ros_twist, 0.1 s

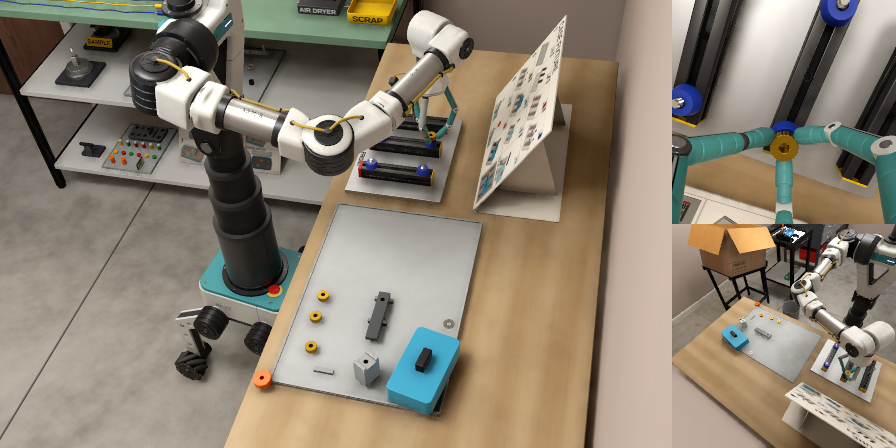R 503 148 73, 0 0 -100, 1 100 0, 19, tips 0 -16 199, 14 8 199, -14 8 199. Base. Camera 1021 -1274 1375, -34 60 -72, 91 40 -9

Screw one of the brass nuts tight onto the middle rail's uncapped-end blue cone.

twist: {linear: {x: 0.000, y: 0.000, z: 0.000}, angular: {x: 0.01, y: 0.00, z: 2.13}}
gripper: {position: 0.021}
thumb: {thumb_x: 0.000, thumb_y: 0.000, thumb_z: 0.000}
index: {index_x: 0.000, index_y: 0.000, index_z: 0.000}
middle: {middle_x: -0.004, middle_y: 0.010, middle_z: 0.001}
cmd_vel: {linear: {x: 0.000, y: 0.000}, angular: {z: 0.00}}
